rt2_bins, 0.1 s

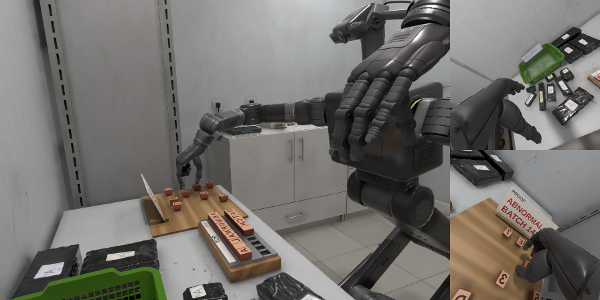R 553 -332 83, 0 0 -100, 100 1 0, 23, tips 15 21 124, 15 73 125, 6 44 74, -10 40 66, -21 39 59. L 497 397 336, 0 0 -100, -100 0 0, 96, tips 15 12 123, 21 -106 124, 4 -106 125, -13 -107 122, -28 -104 102. Base. Camera 808 664 415, -36 -91 -21, -92 38 -5

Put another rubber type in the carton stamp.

0 129 118 121 128 127 129 193 128 128 128 128 128 128 128 128 128 128 128 128 128 128 128 128 128 128 128 128 128 0 128 128 128 128 128 128 128 128 128 128 128 128 128 128 128 128 128 128
